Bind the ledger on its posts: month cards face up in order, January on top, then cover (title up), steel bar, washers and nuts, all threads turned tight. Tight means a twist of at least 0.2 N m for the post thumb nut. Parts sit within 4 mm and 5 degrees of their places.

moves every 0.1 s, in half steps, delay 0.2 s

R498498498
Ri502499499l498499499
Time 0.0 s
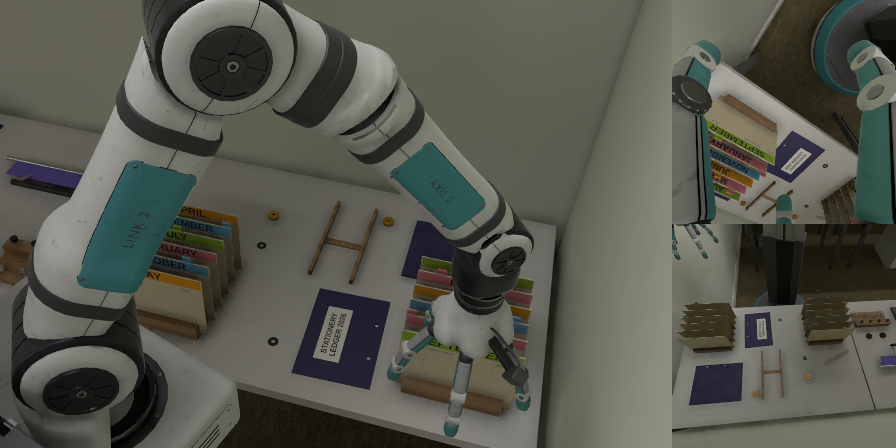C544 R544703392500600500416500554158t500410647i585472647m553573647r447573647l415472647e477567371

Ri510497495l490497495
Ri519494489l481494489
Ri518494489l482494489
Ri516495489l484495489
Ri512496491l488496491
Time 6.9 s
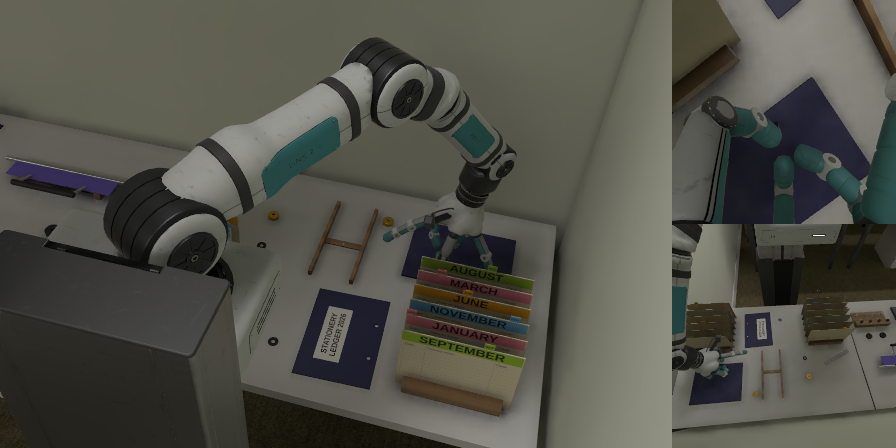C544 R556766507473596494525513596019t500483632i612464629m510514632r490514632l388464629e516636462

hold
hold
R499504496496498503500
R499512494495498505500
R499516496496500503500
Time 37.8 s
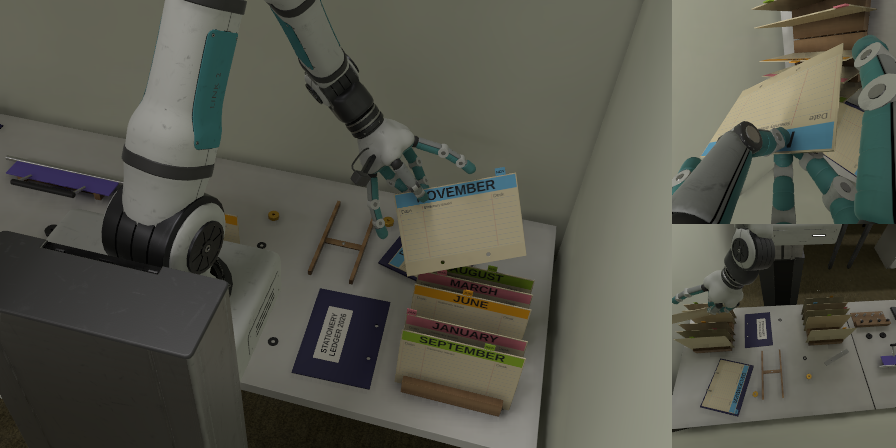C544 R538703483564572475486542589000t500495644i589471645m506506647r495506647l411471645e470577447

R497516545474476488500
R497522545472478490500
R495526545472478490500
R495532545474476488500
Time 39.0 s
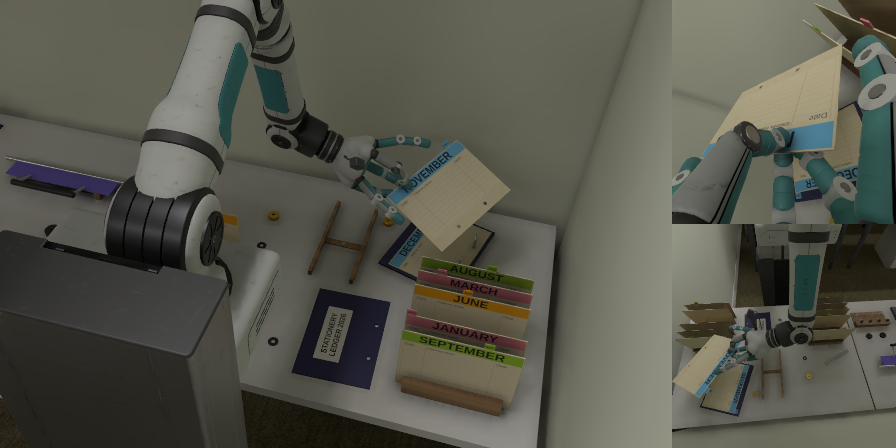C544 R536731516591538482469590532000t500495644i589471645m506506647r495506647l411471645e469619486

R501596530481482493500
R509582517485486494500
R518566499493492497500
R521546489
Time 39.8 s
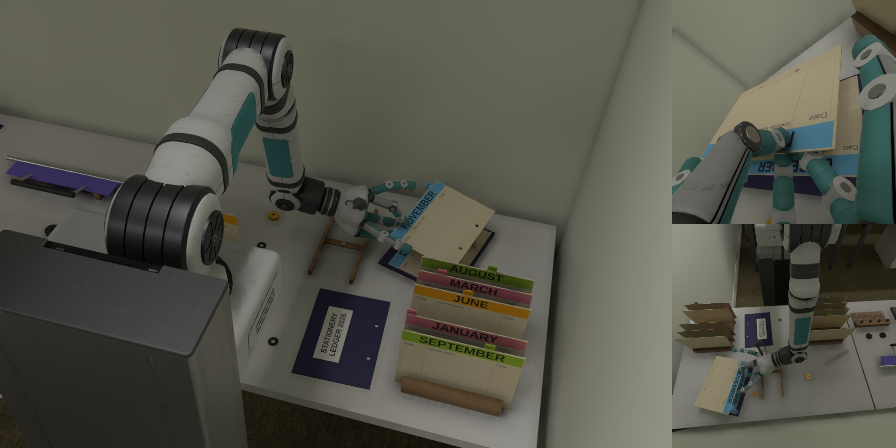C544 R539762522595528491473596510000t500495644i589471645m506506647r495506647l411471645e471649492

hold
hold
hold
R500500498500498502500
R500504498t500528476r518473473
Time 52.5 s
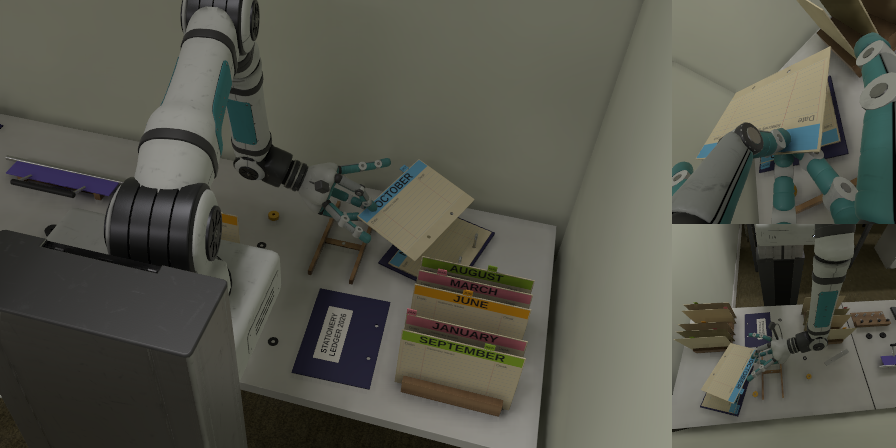C544 R525748519593533485470593521000t500496644i590471645m505507648r495507648l402468641e463635492

R537552492495492497500
R521540491
R511524492
R505510495
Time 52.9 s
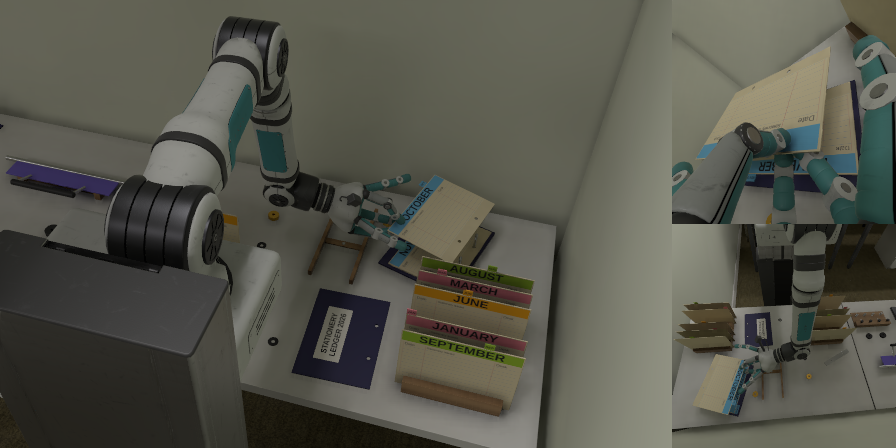C544 R537760520595528490473596509000t500496644i589471645m505507648r495507648l402468641e470647492

hold
hold
hold
R500502500501500506500
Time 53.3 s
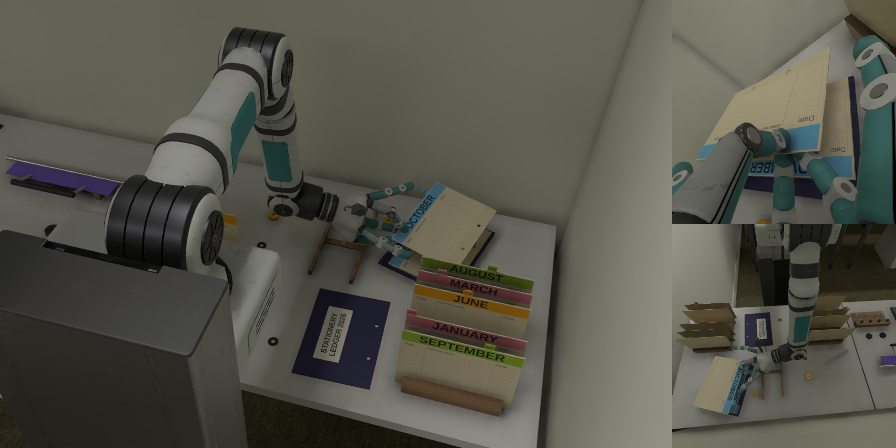C544 R538762519595528491472596510000t500496644i589471645m505507648r495507648l402468641e470648492

R500506502503502510500
R500512500503502508500
R500516498
R502518498
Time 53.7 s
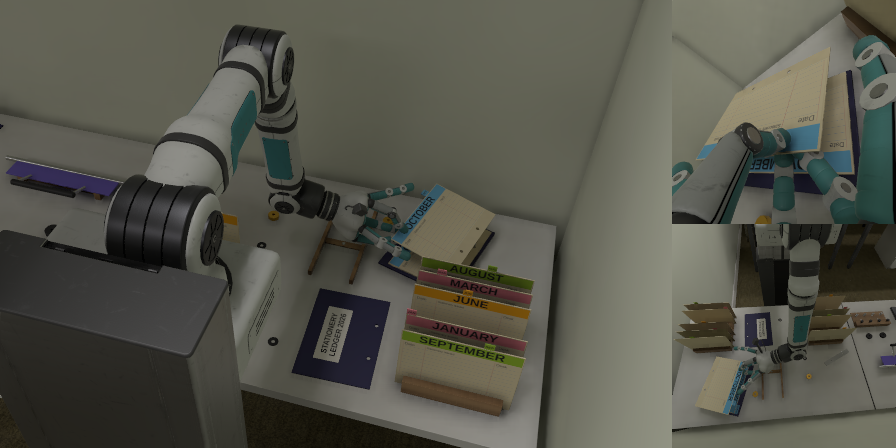C544 R538764520594533491468594511000t500496644i589471645m505507648r495507648l402468641e471647492

R502518498
R502524498
R502528498
R501524496503500506500
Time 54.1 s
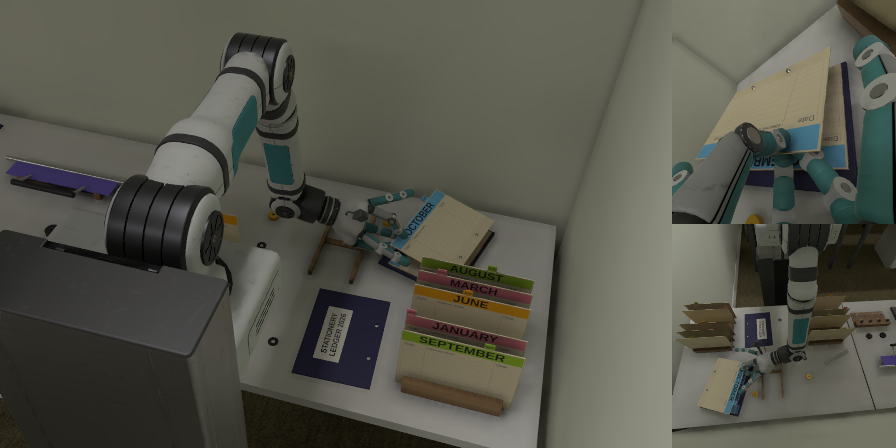C544 R538769520594533491468594511000t500496644i589471645m505507648r495507648l402468641e471652492

R501514496505500509500
R503504495505500509500
R504500497505500507500
hold
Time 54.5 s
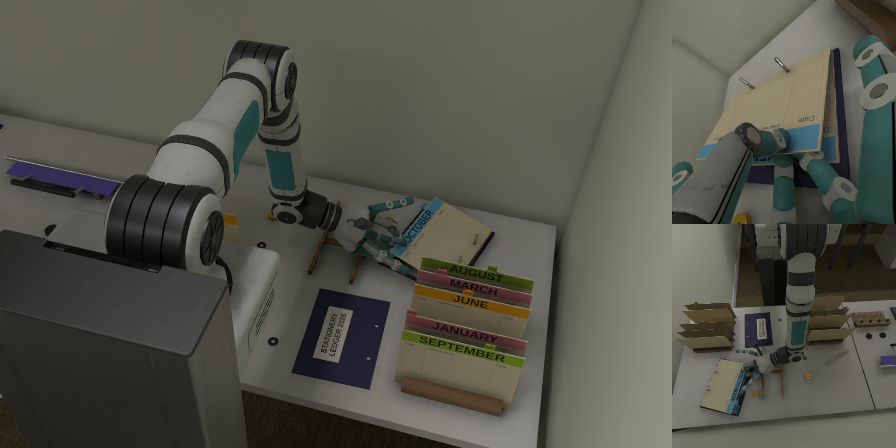C544 R538773520592538492463592514000t500496644i589471645m505507648r495507648l402468641e472652492

hold
R502500498t500521484m484480482r516479481l499500499
Rt500507496m494493495r506492495l499500500
Rt500499500m500501500r499500500
R500500498
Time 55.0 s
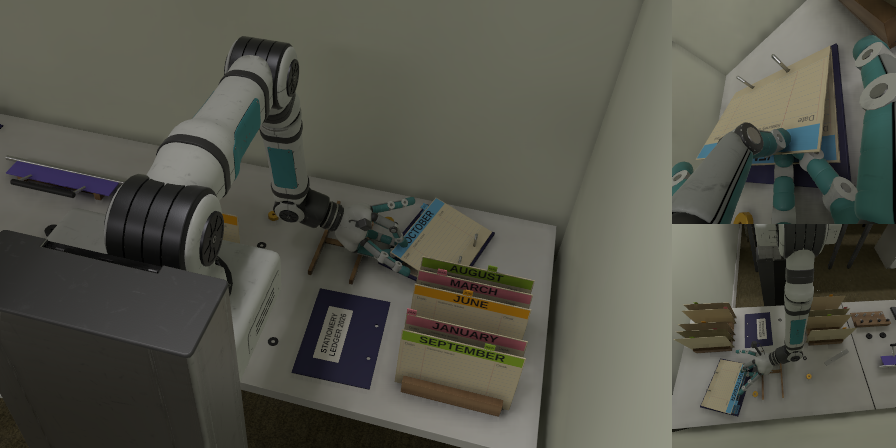C544 R539773520591540492462591515000t500496644i589471645m506507648r495507648l403468642e473652492

Rt500499499m500500499r500500499
R498498498m500500499r500500499l501500501
R492498503t500498499m501501499r499501499l500500501
R487498506t500492501i508497496m503504499r497504499l496498497
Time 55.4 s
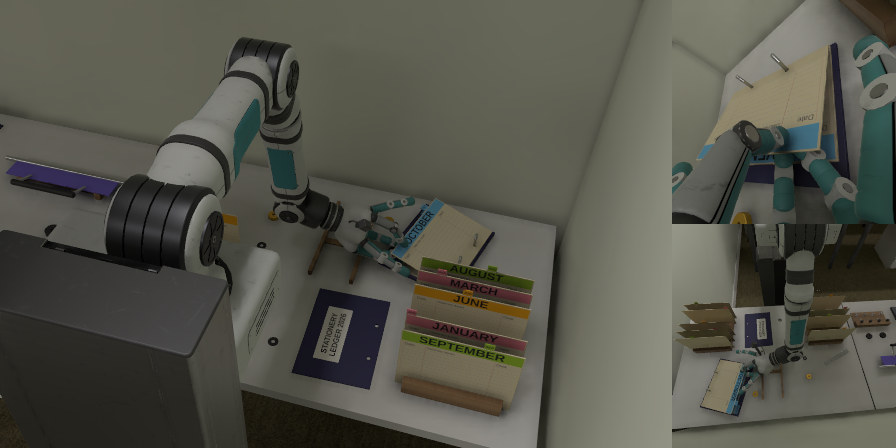C544 R538773520591540492462591515004t500494644i589471645m507509648r493509648l401468641e472652492

R474494514t500489502i513495492l493497494
R463482522t500492502i516495490r498503499l491497493
R457452521504502501500t500497501i513496491l493498494
R459426510507506503500t500500501i510497492l488497490
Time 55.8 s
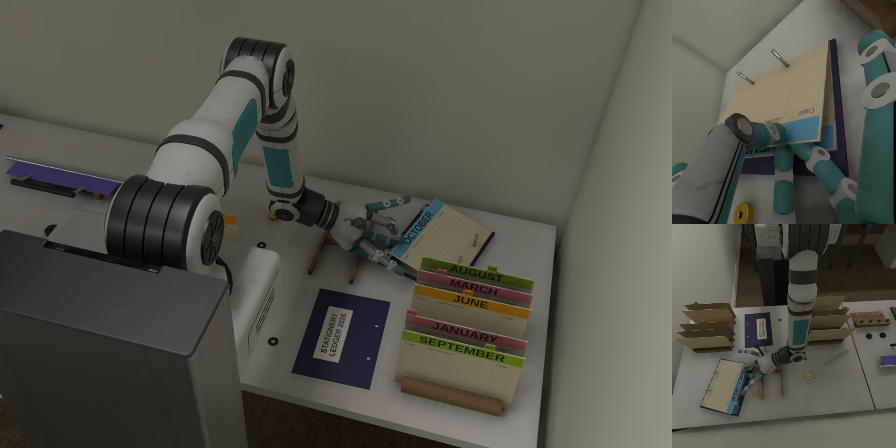C544 R534772522591540492462591515015t500485645i598468641m509513647r491512647l400467640e468651493

R483430478515514506500i508497494l491497492
R506446446524522509500m499500500
R520456430526526510500
R521460428526526510500
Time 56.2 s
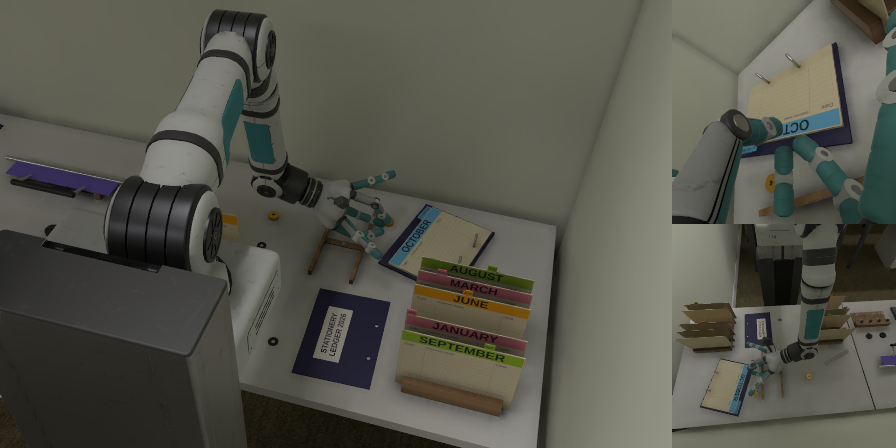C544 R528759521589543489460588526017t500484647i610464631m510513647r490513647l390464632e466634491

R523460428526526510500i501500499
R523460428526528510500
R521462428526528510500
R521464428526526510500
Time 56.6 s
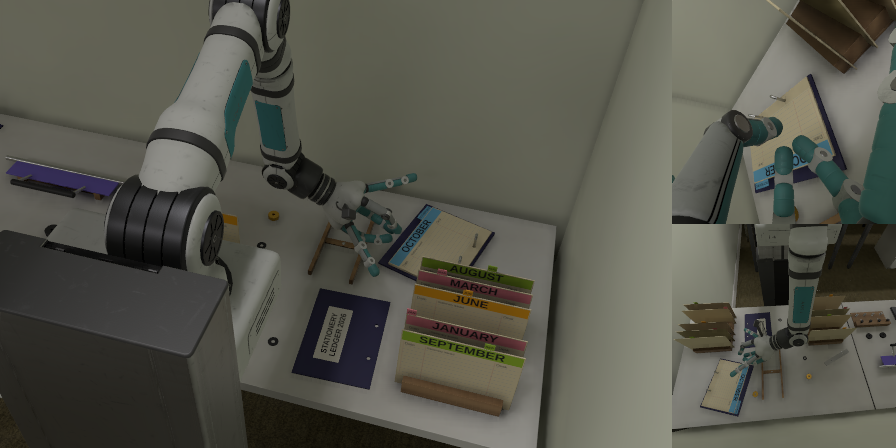C544 R532750505583553482461577550017t500484647i612464629m509513647r490513647l389464631e472618484

R521466428526526510500
R521466426526526510500
R521468426526526508500
R521470428526526508500
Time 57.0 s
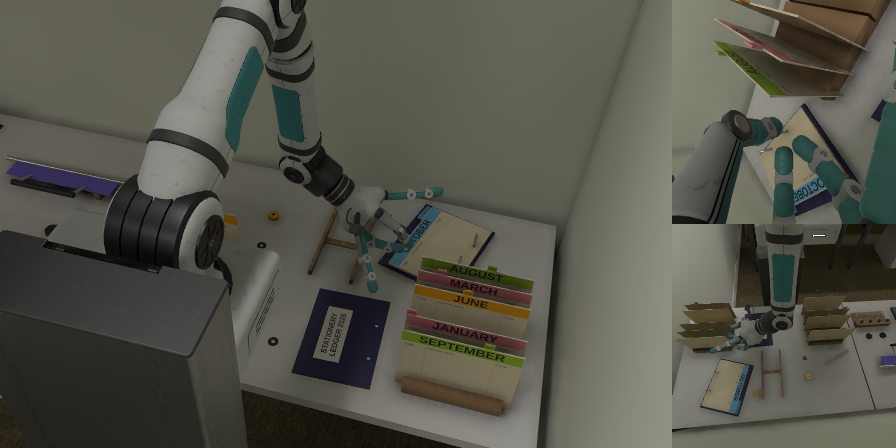C544 R536743490574564478468562572017t500484647i613464629m509513647r490513647l389464631e479604474

R521472428526526510500
R523474428526526510500
R521476426526526510500
R521478426526526510500
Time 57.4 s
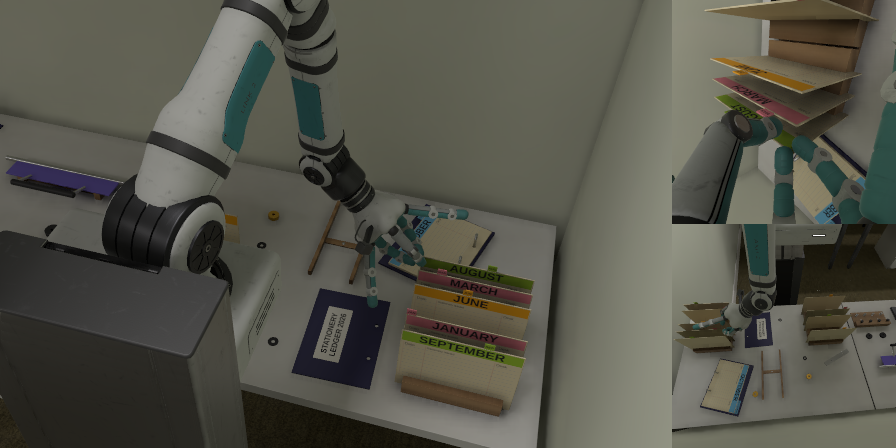C544 R540737474565573478480544588017t500484647i613464629m509513647r490513647l389464631e485593460

R521478428526524510500
R521480428526524510500
R521480426528526510500
R521480426526526508500
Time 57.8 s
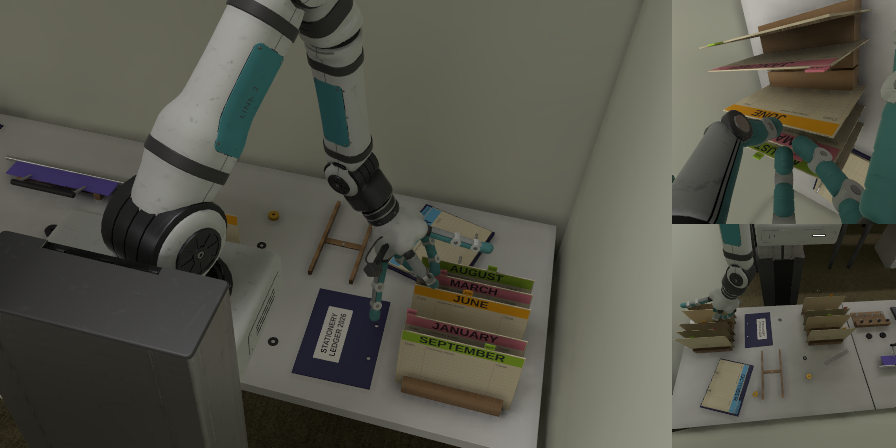C544 R545733458555582483495524597017t500484647i613464629m509513647r490513647l389464631e489584445

R519482426526526508500
R517488429526524510500
R515512441522520509500
R512538458515516506500
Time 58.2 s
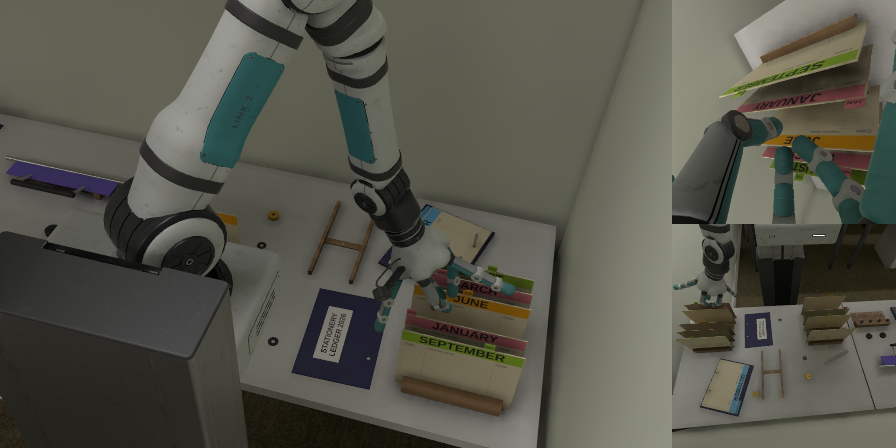C544 R549729443546588490514504599017t500484647i613464629m509513647r490513647l389464631e491578429

R507542479
R501532494
R498516500
hold
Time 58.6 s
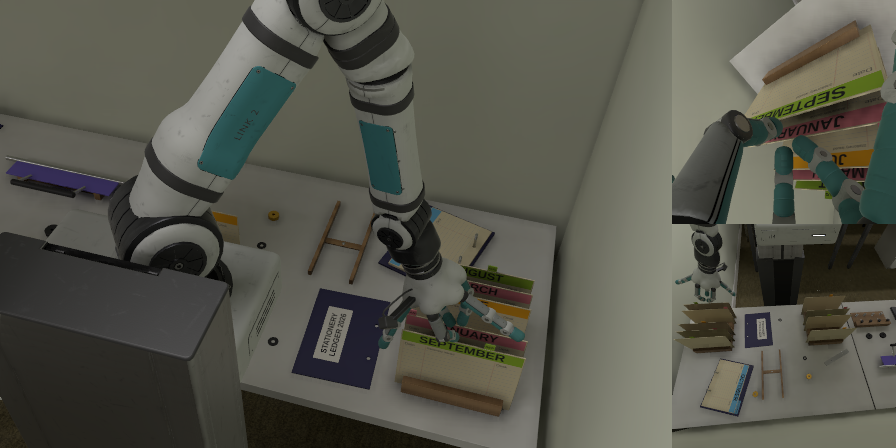C544 R551736435542591495523495597017t500484647i613464629m509513647r490513647l389464631e499582427

hold
hold
hold
hold
R498500500
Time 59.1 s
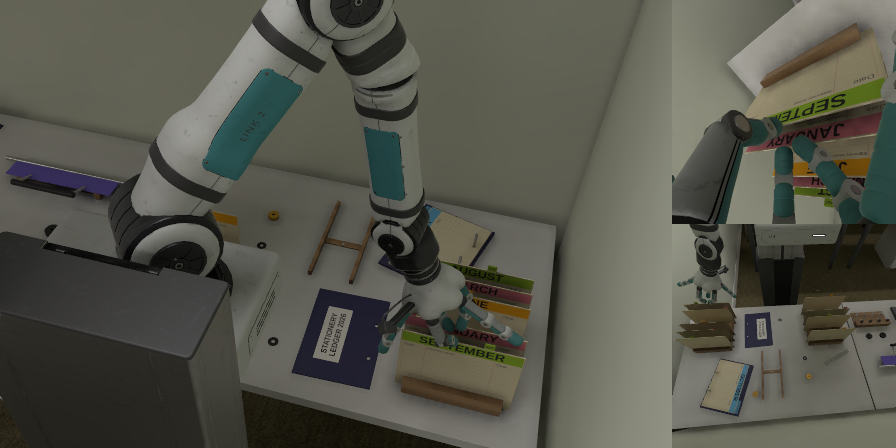C544 R551738435542591494523495597017t500484647i613464629m509513647r490513647l389464631e500583428

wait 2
R498498498
hold
R498504498
R498512500
R500522500
R500532500
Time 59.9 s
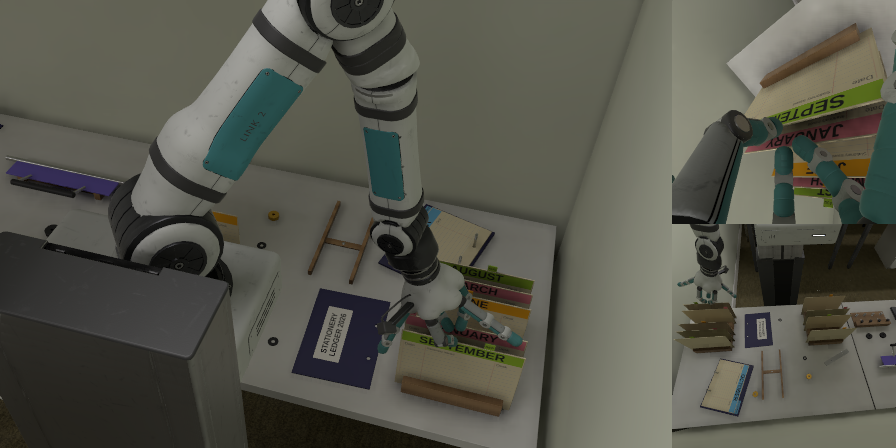C544 R551739435542591494523495597017t500484647i613464629m509513647r490513647l389464631e501584428

R498534498
R498524498
R498512500
hold
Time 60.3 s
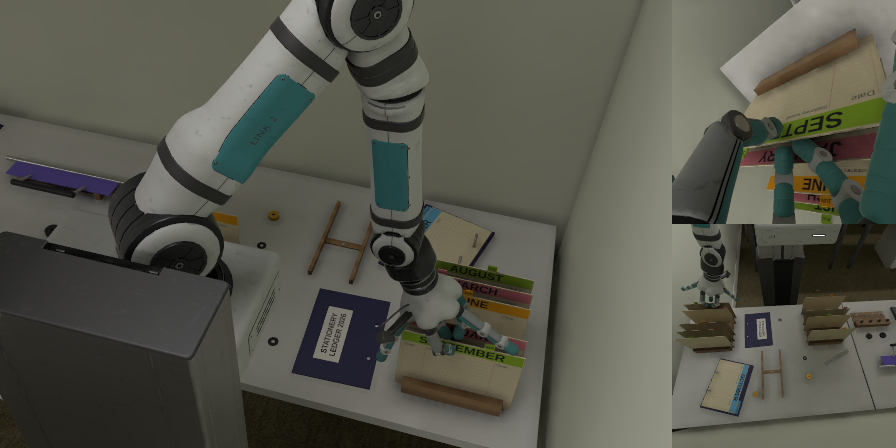C544 R551745435542591494523496597017t500484647i613464629m509513647r490513647l389464631e506589431

hold
R500498498t500502500m499498500r501498500
Rt500505500m497495500r503496500
Rt500505500r503496500
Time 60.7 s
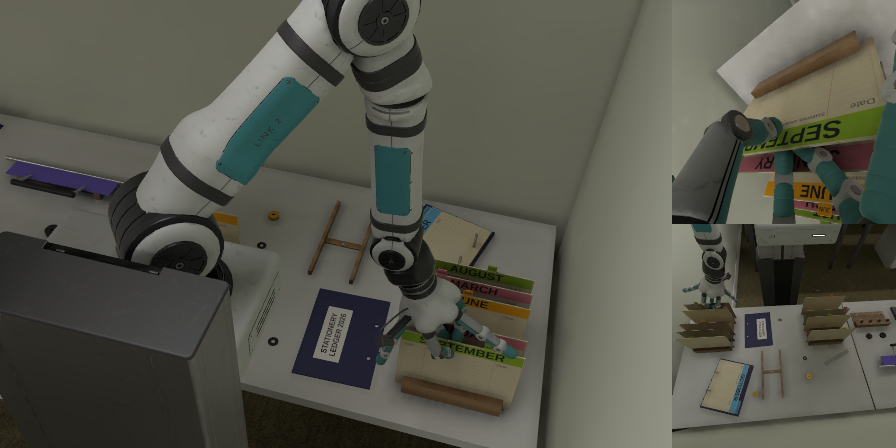C544 R551746435542591494523495597016t500484647i613464629m509513647r490513647l389464631e506590431

Rt500505500m496495499r503496500
Rt500505500m496494500r504495500
Rt500505500m495494502
Rt500505499m495494501r505494501
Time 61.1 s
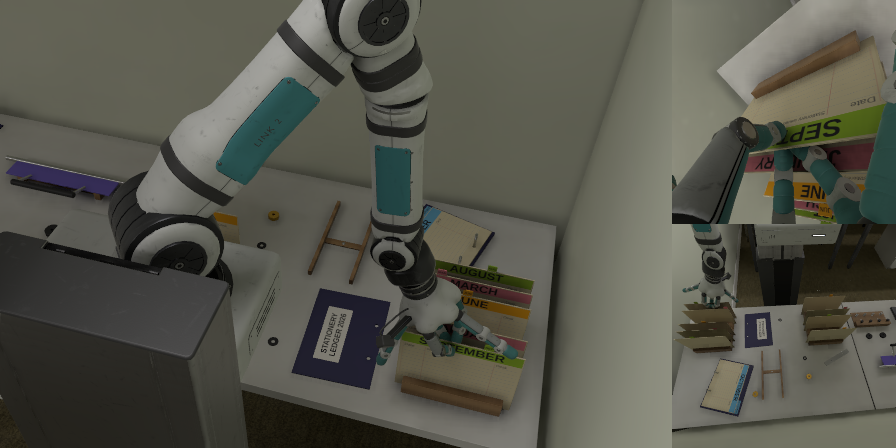C544 R551746435542591494523495597005t500491647i613464629m506508648r493509648l389464631e507590431

Rt500507496i499500501m494492494r507492497
R498496498t500519486i496501504m487483482r512485486l501501501
R498486498t500529475i494502505m481476472r518477475l504501503
R498470500t500531473i494502505m479475472r519476473l506502505
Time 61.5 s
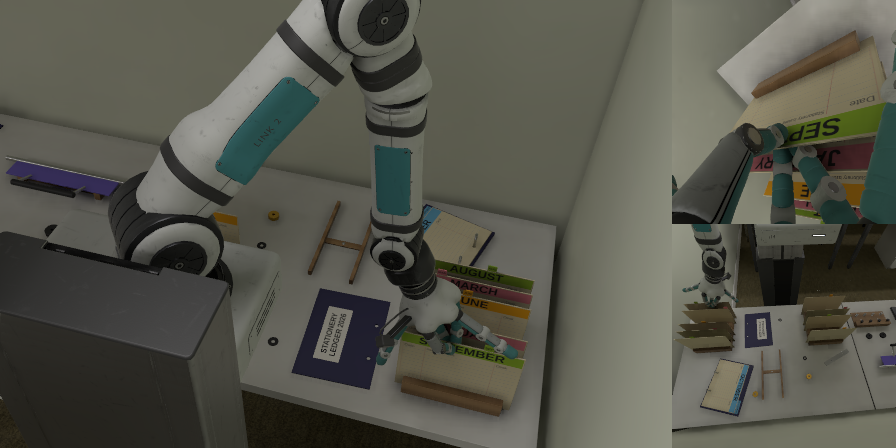C544 R551746435542591494523495597000t500493647i612464630m506506650r494506649l389464631e506589431

R496444501t500529475i494502505m479473474l506502505
R490422500t500528476i494502505l504501503
R486418502i494502505l502501502
R486426502i494502504r519474475l502501501
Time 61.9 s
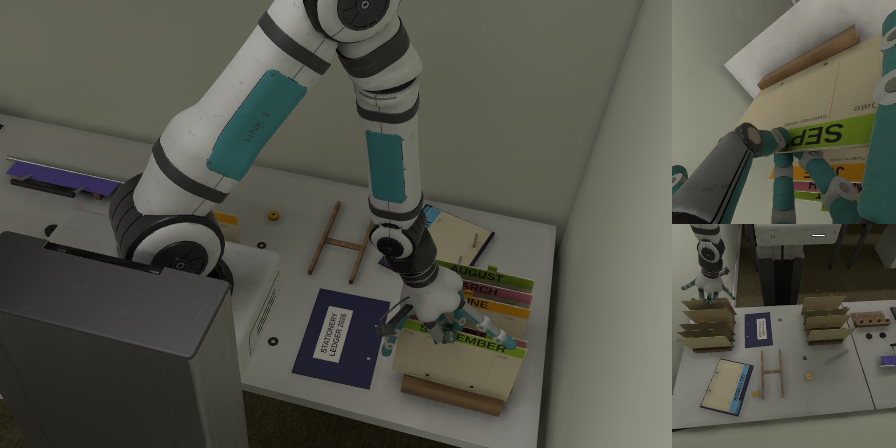C544 R550735436542590494523495597000t500496644i605466636m505507648r495507647l398467639e497581427

R488432502i494502504
R490434502
R488436502i495502503
R488438504
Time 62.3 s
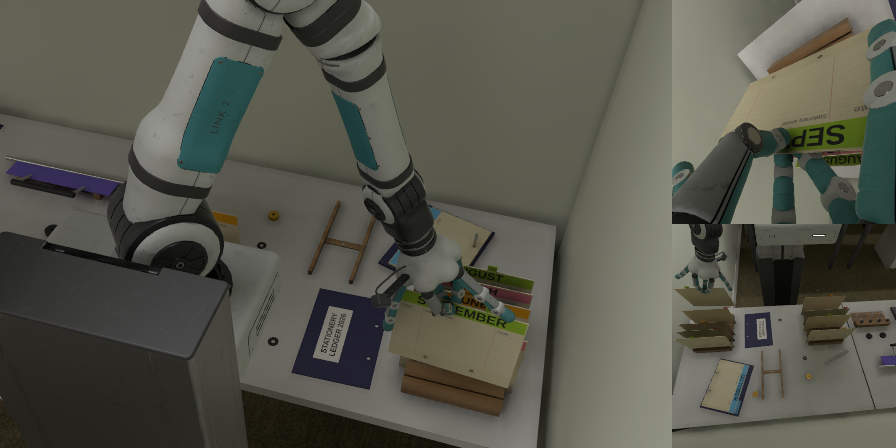C544 R547719436542590495523495597000t500496644i598468641m505507648r495507647l404469642e480571421

R488434514496498499500
R484424531487492496500i497501502
R483430549481484495500
R488454565477480493500
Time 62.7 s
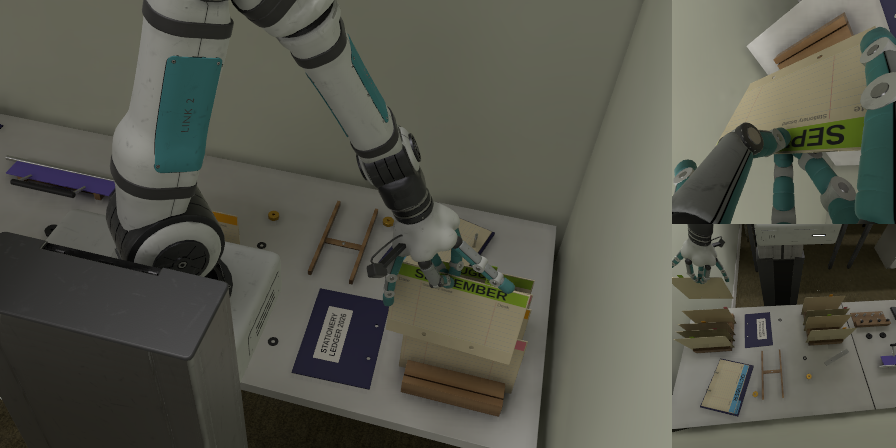C544 R545704440544589492520499598000t500496644i594470643m505507648r495507647l405469643e465566415

R495476572474478490500
R499490571472476490500i500500499
R499494571472476490500
R496494569472476490500
